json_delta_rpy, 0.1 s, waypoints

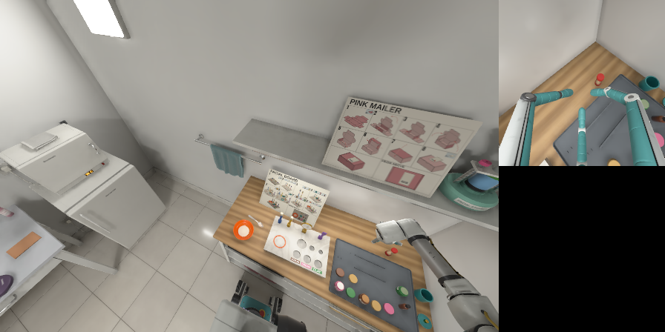R 623 -554 208, 38 -41 -83, -92 -25 -29, 41, tips 0 -27 200, 23 14 199, -23 14 199. Base. Camera 54 18 1165, 62 25 -74, 36 -93 -1

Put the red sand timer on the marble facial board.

{"arm": {"position": {"x": 12.7, "y": -103.0, "z": -40.6}, "rotation": {"roll": 10.4, "pitch": 5.0, "yaw": -8.8}, "thumb": {"thumb_x": 0.0, "thumb_y": 0.4, "thumb_z": -0.6}, "index": {"index_x": 0.0, "index_y": 0.1, "index_z": -0.1}, "middle": {"middle_x": 0.0, "middle_y": -0.1, "middle_z": -0.1}}, "base": {"forward": 0.0, "left": -0.1, "turn_left": 0.0}}
